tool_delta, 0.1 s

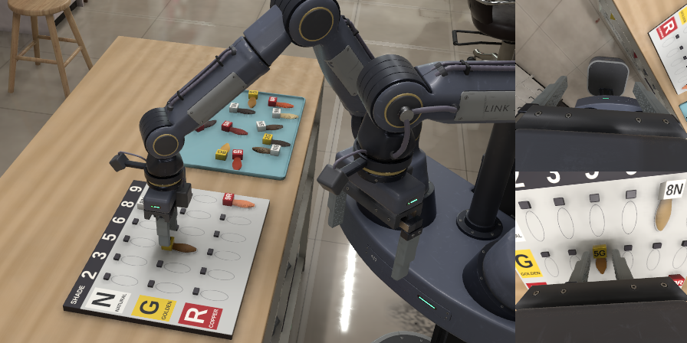R -140 859 960, 0 100 0, 18 0 98, 36. L 163 595 655, 0 100 0, -59 0 81, 110. Camera 1748, 2 59 80, 100 -3 0

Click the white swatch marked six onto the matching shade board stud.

R493516488500500492498 L500500500
